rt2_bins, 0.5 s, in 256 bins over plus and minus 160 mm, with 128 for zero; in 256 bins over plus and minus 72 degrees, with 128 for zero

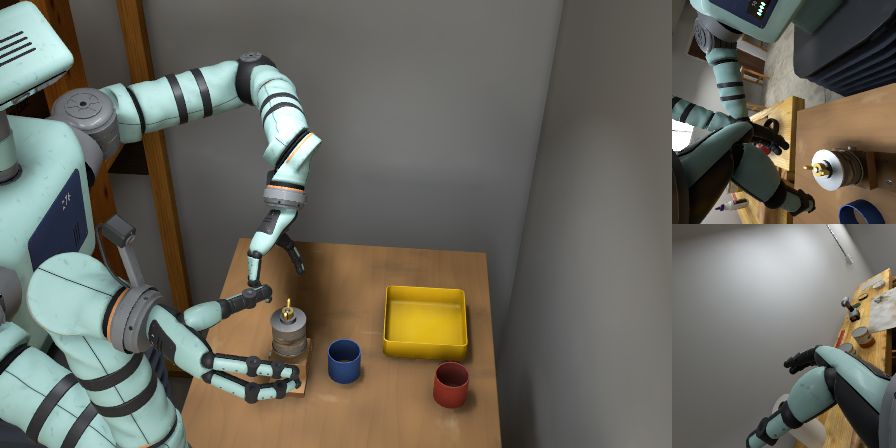R 475 -347 462, 92 38 -7, 37 -92 -13, 81, tips 13 -10 103, 18 89 104, 3 90 105. L 414 25 190, 33 -19 -93, 61 79 6, 62, tips 13 -1 105, 20 -74 106, 5 -77 105. Base. Camera 578 -835 965, -7 79 -61, 100 9 -1

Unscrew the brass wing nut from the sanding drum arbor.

0 128 128 128 128 128 128 0 128 128 128 128 128 128 128 128 128 130 128 101 143 150 116 153 128 122 128 128 136 128 128 137 128 128 128 128
